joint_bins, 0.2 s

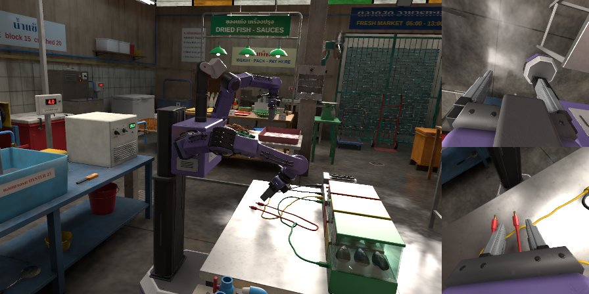R joints 117 44 50 92 105 109 -160, 434 -211 854, -54 23 -81, 38 92 0, 43. L joints 167 -14 -51 98 50 -102 -20, 364 459 1112, 0 0 -100, 0 -100 0, 94. Torso joints 630. Base. Camera 539 -1496 1357, -24 95 -22, 97 25 5

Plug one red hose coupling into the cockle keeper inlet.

128 128 128 128 128 128 128 118 128 128 128 128 128 128 128 255 128 128 128 128
